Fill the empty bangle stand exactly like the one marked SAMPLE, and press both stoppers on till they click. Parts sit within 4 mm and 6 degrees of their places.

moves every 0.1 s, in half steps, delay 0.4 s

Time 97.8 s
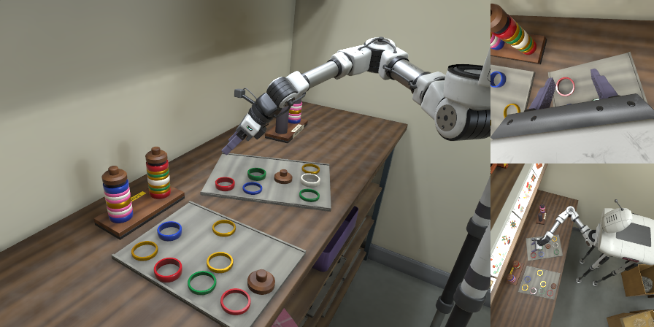C527 R488612493437576514522500598068e601550531

R448522402
R448522402
R448522402e422514425
R448520404503498501500e430514424
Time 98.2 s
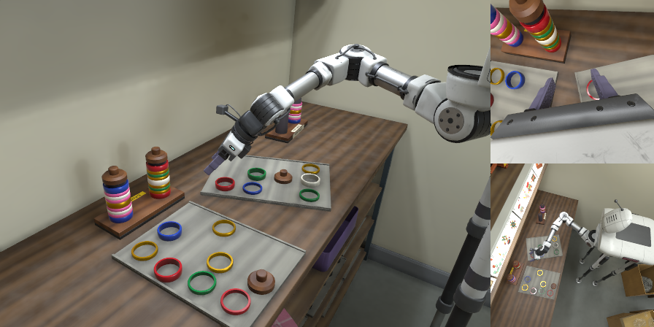C527 R477617472437577513521500598068e581555522

R449518406e435520420
R453520411e445524423
R462516429e458520435
R475510452e474508454
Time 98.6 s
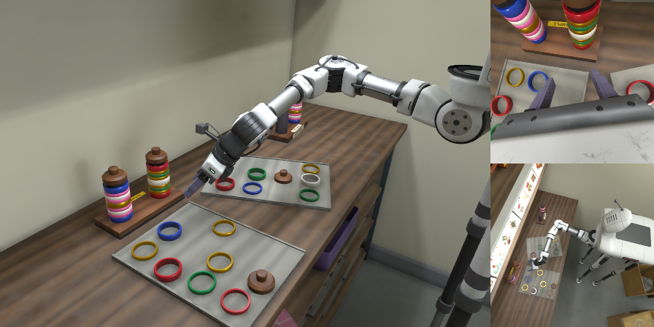C527 R466622450437577513521501598068e563559508

R487504477e487504482
hold
hold
hold
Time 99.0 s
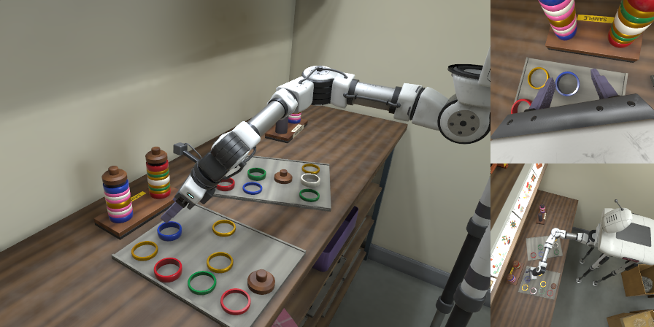C527 R456626432437577513520499598068e551564491

R500516500
R500532500
R502542499
R502540499
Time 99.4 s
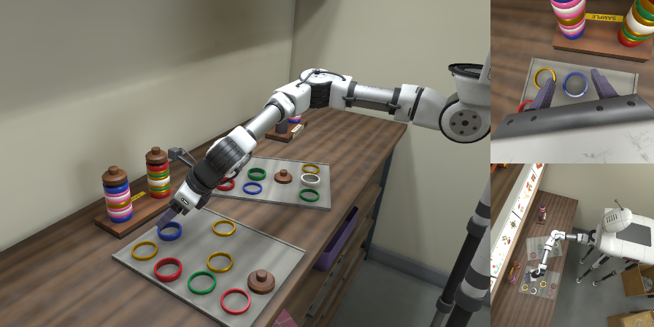C527 R454626429437576513520500598068e550564488

R500532500
R500522500
R500512500
hold
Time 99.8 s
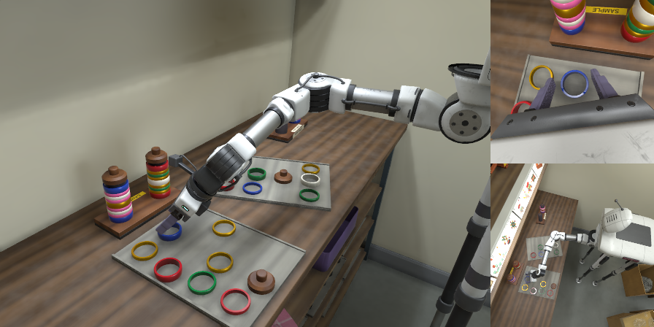C527 R454633429437576513520500598068e549569488

hold
hold
R500500500500500500485
hold
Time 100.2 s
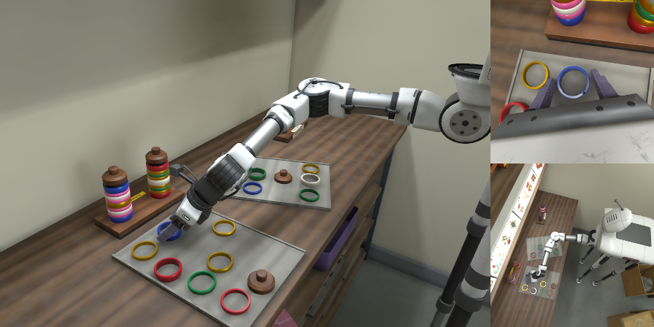C527 R454637429437576513520500598068e549570487

hold
hold
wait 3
R500500500500500500494
R501486502
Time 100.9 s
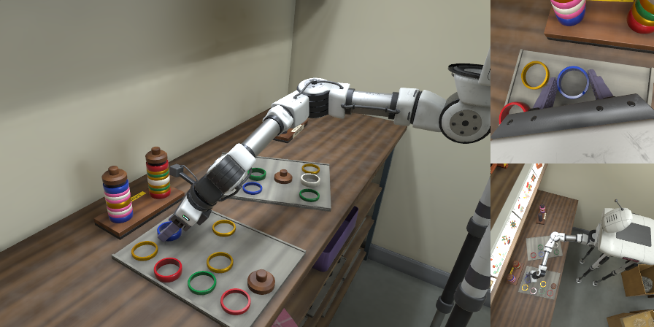C527 R454637429437576513520500598059e549570487

R501462502
R509442518
R525434544
R538444571e543458569
R546462587e555462577
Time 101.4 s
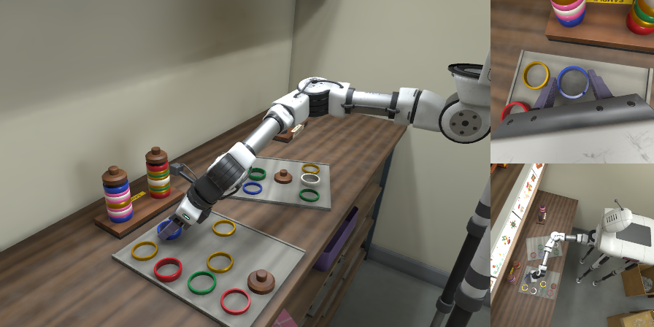C527 R454635429437576513520500598058e549570488

R551476594499500498500
R552480596
R552482596
R552480596500502500500
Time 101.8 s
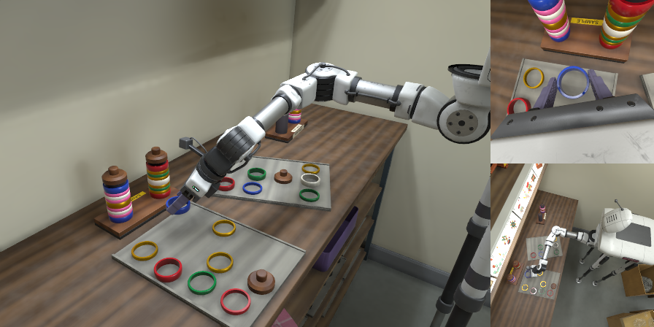C527 R462622442436576513520499598058e558560501

R552480596e580476559
R552482596
R552482596
R550482597
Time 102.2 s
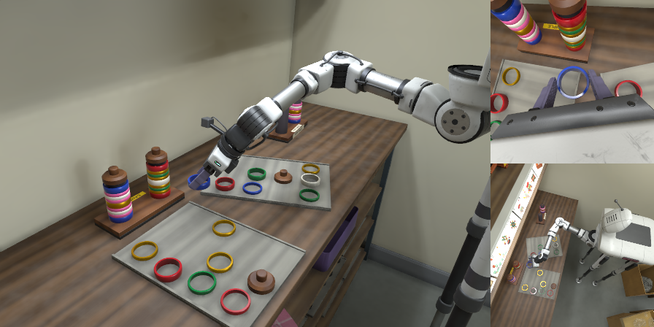C527 R473618463437576513520500598058e574556517

R550482597497502499500
R552480596e591478530
R552480596
R551482594
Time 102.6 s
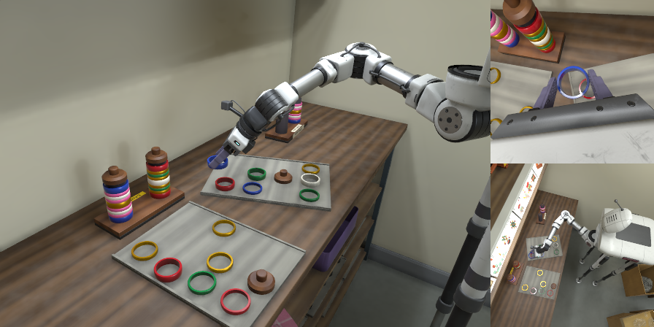C527 R484614484437576514521500598058e593552528

R552482596
R552482596
R552480596500502500500
R550482597e577488500
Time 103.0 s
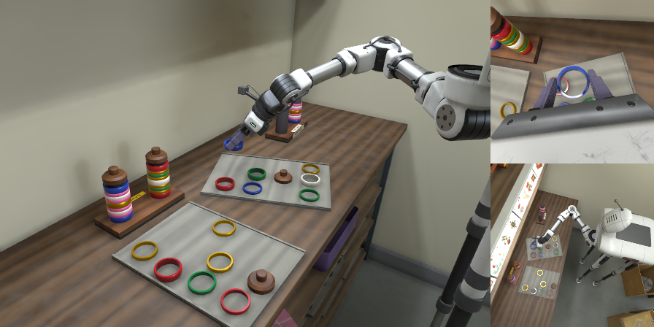C527 R495610505437577514521500598058e613549534

R550482597
R551482594
R551480594
R552480596
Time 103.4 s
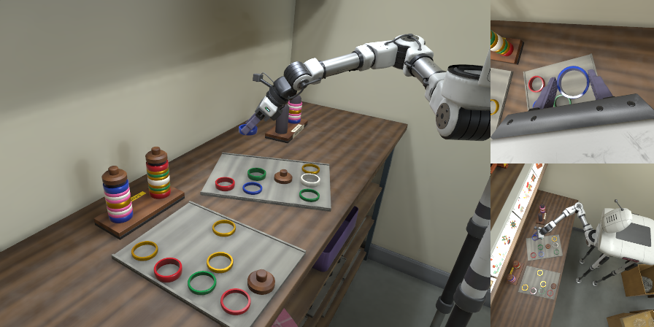C527 R506605525437577514522500598058e631547535

R552482596500502500500
R552484596
R552486596
R552490598
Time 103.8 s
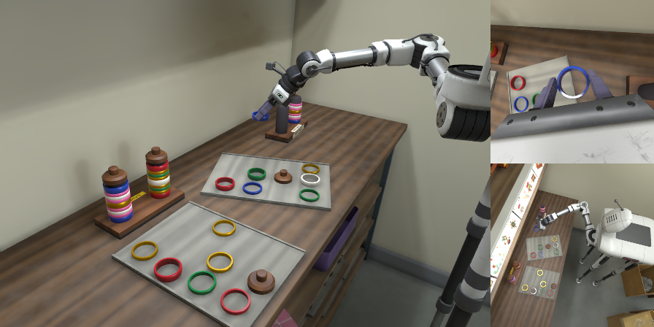C527 R516602543437577514522500598058e641547535

R550492597
R552496596
R552498598
R552500598
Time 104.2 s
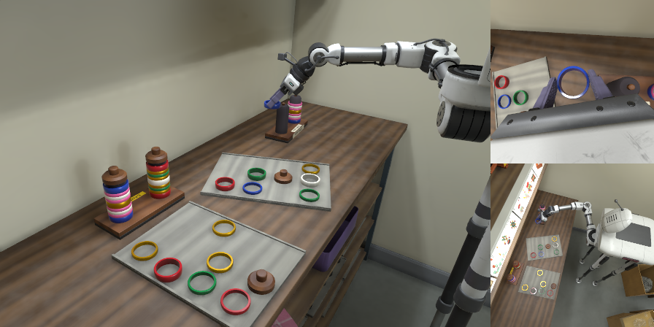C527 R528598567437577514523500597058e652552534

R552504596500502500500
R552504596
R552504596
R551504594502502499500
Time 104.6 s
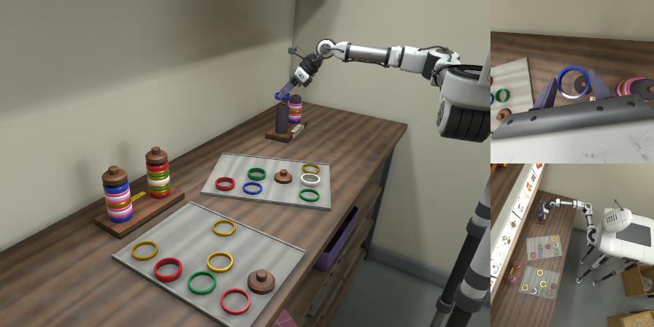C527 R540597588438577514523500597058e655558534

R541504579
R530502557
R517502534
hold
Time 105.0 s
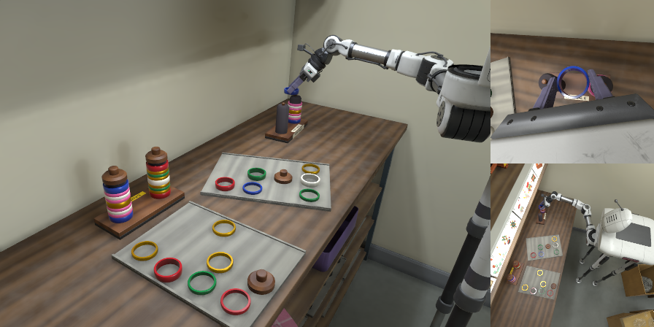C527 R551598608438577515524501597058e650563535

R501500502
hold
hold
R499518503
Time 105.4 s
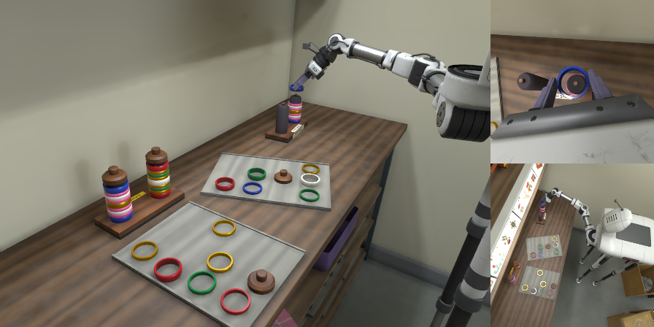C527 R555599617438577515524500597058e647564536

R499536503
R498550501
R500550500
R500540500
R500528500
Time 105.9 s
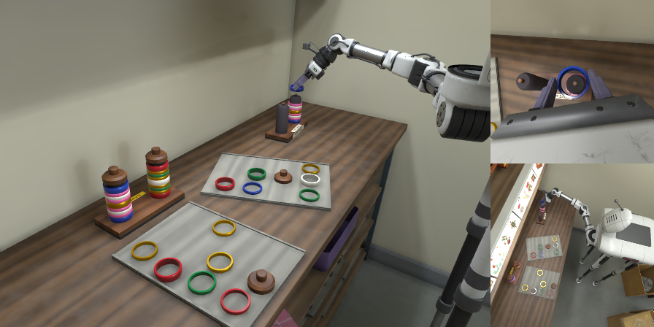C527 R555601617438577516524500597058e646566536

R499514498
hold
hold
R500500500
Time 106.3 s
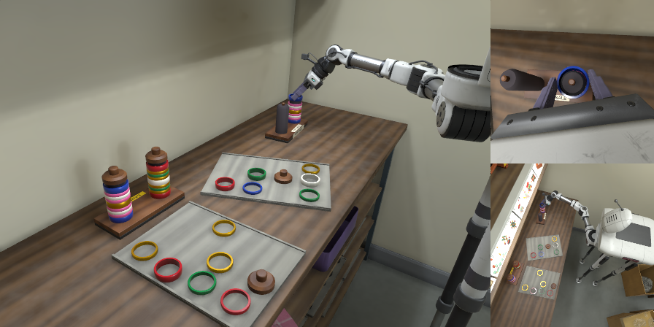C527 R555610617438577516524500597058e647570536

hold
R500500500500500500510
hold
hold
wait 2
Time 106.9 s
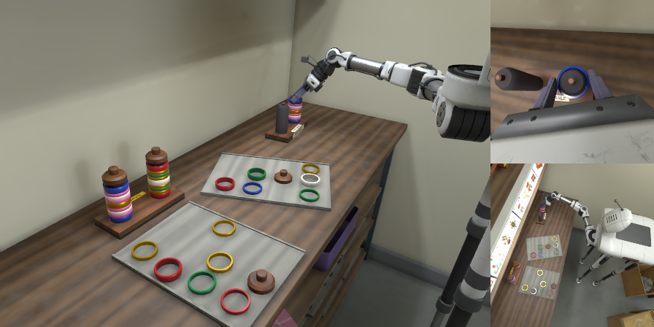C527 R555612617438577516524500597058e647571536

hold
R500486500
R500462500
R493442488
R479434463
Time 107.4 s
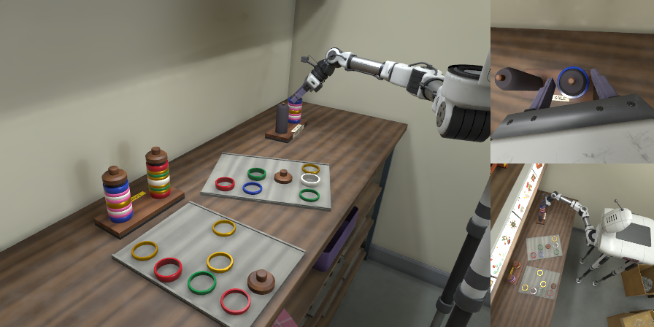C527 R555612617438577516524500597068e647571536

R468444437500502500500
R458470418
R452492407500502500500
R449500406498502501500
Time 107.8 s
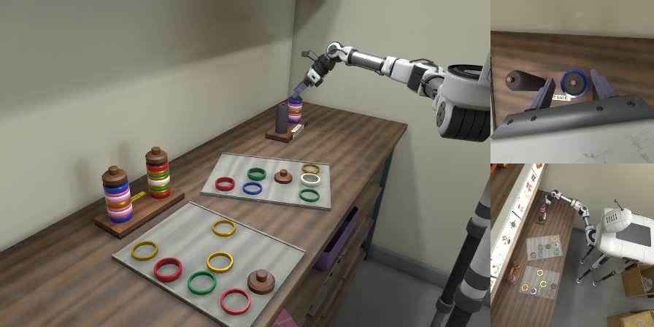C527 R554603615438577516524500597068e648565536

R449504406498502501500
R451506405500502500500
R450510403500502500500
R450514403500502500500
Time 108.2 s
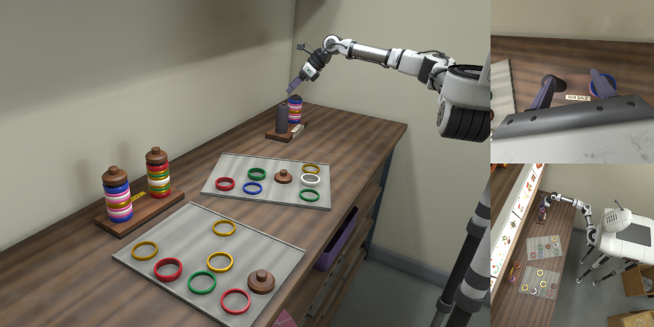C527 R544597597438577517526499597068e654559534

R451518405500502500500
R452522407498502501500
R452526409498504501500
R450528408
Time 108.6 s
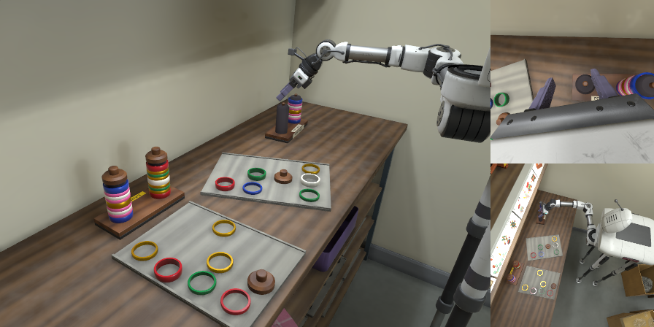C527 R535598579438577518528500596068e655554533

R452530407500502500500
R452530407500502500500
R452530409500502500500
R451530410500502500500
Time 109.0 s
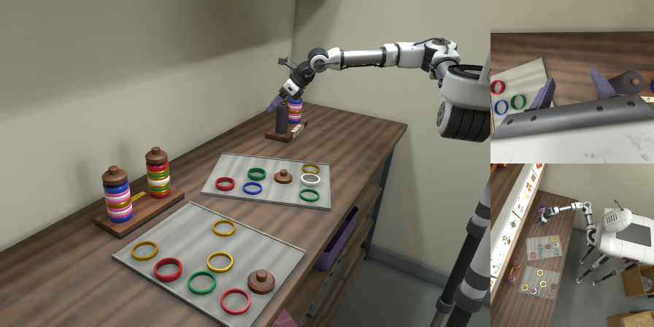C527 R523604557439576520530500595068e647548534

R452530407500504500500e429510506
R452530407e424514503
R452528407500502500500e421520500
R452530409e417522495
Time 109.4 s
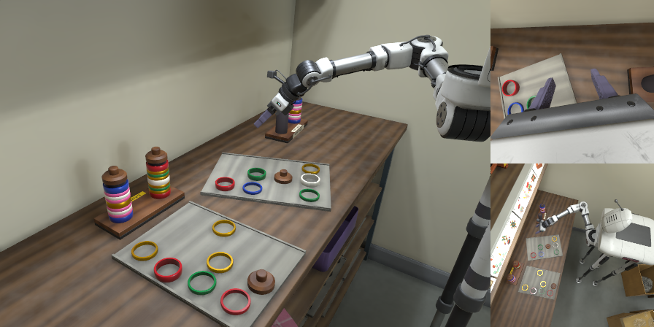C527 R513610537439576521532500595068e635549536

R452530409500502500500
R452530407500504500500
R452528409
R454528413500502500500
